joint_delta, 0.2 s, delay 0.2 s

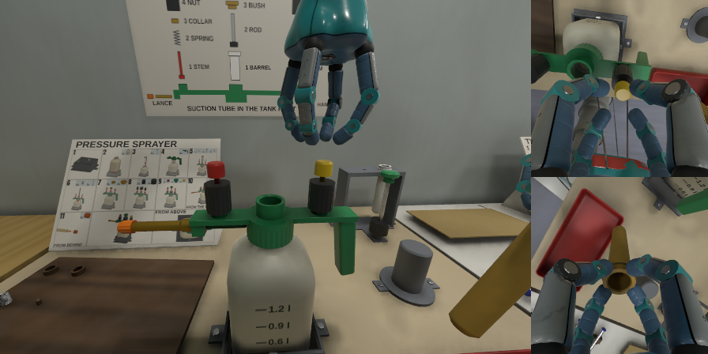R joints 84 92 -77 137 -71 64 -116, 321 -257 246, 2 31 -95, 100 -8 -1, 24, tips 0 -18 123, 18 0 123, 0 20 124, -20 0 123. L joints 131 20 -106 84 -43 68 39, 390 -53 305, -1 0 -100, 83 -55 -1, 30, tips 0 22 123, 22 0 123, 0 -21 123, -22 0 123. Torso joints 432. Base. Head 2 17. Camera 170 2 320, 95 3 -30, 3 -100 0

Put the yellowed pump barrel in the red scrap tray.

R402566471564460367432485t500514493i482500491m500478489r521500490 L492493515506485496456501t500500500i501500500m500500500r499500500 B500500500
